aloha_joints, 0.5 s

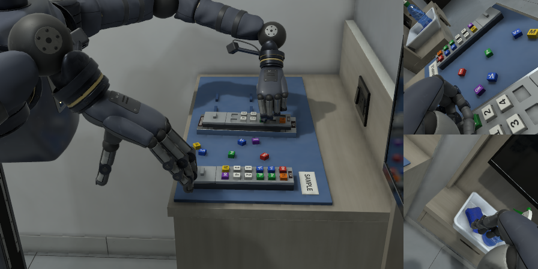R joints 102 104 -64 144 -85 86 -139, 316 -349 260, 0 0 -100, 100 0 0, 96, tips 15 -12 123, 21 106 124, 4 106 125, -13 107 122, -28 104 102. L joints 86 50 -101 74 132 -68 -86, 550 252 40, 0 -4 -100, 11 99 -4, 0, tips 17 -40 104, 19 -52 105, 7 -44 74, -10 -40 66, -21 -39 59. Torso joints 612. Base. Camera 403 -959 643, -1 89 -47, 100 0 -3
[1.502, 0.875, -1.767, 1.288, 2.310, -1.183, -1.506, 0.00, 0.017, -0.040, 0.104, 0.019, -0.052, 0.105, 0.007, -0.044, 0.074, -0.010, -0.040, 0.066, -0.021, -0.039, 0.059, 1.776, 1.820, -1.109, 2.510, -1.482, 1.506, -2.429, 1.00, 0.015, -0.012, 0.123, 0.021, 0.106, 0.124, 0.004, 0.106, 0.125, -0.013, 0.107, 0.122, -0.028, 0.104, 0.102, 0.612, 0.000, 0.000, 0.000]

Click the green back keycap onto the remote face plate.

[1.514, 0.867, -1.774, 1.284, 2.311, -1.209, -1.514, 0.01, 0.018, -0.043, 0.103, 0.020, -0.048, 0.105, 0.007, -0.044, 0.069, -0.010, -0.040, 0.061, -0.020, -0.040, 0.055, 1.777, 1.815, -1.107, 2.506, -1.480, 1.510, -2.429, 1.00, 0.015, -0.012, 0.123, 0.021, 0.106, 0.124, 0.004, 0.106, 0.125, -0.013, 0.107, 0.122, -0.028, 0.104, 0.102, 0.611, 0.000, 0.000, 0.000]
